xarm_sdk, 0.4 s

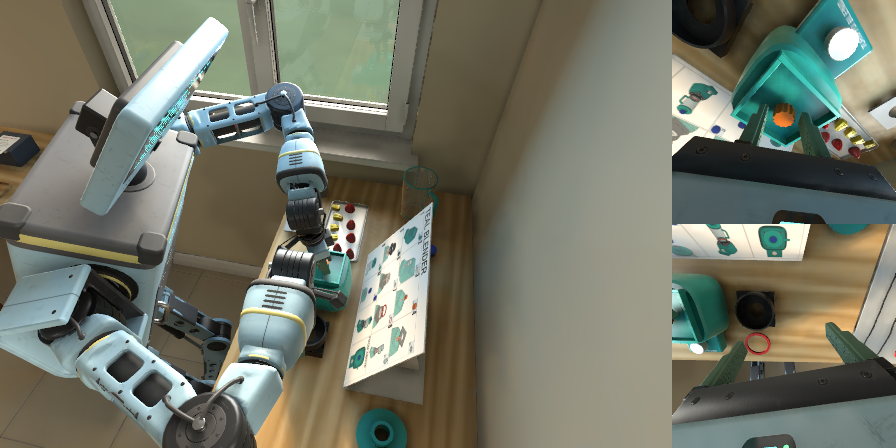R 400 -166 197, 0 0 -100, 0 -100 0, 110. L 455 61 122, 20 6 -98, -27 96 0, 44. Base. Camera 447 -607 1005, 4 68 -74, 100 -5 1
right.set_servo_cartesian([400.1, -165.9, 197.0, -180.0, -0.1, 0.0])
right.set_gripper_position(850)
left.set_servo_cartesian([455.2, 60.8, 122.4, -180.0, 12.1, -164.4])
left.set_gripper_position(337)
base.move(0.0, 0.0, 0.0)

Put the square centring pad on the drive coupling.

right.set_servo_cartesian([400.1, -165.9, 196.6, -180.0, 0.0, 0.0])
left.set_servo_cartesian([448.8, 84.8, 156.8, -179.9, 11.0, -166.4])
left.set_gripper_position(699)
base.move(0.0, 0.1, 0.0)
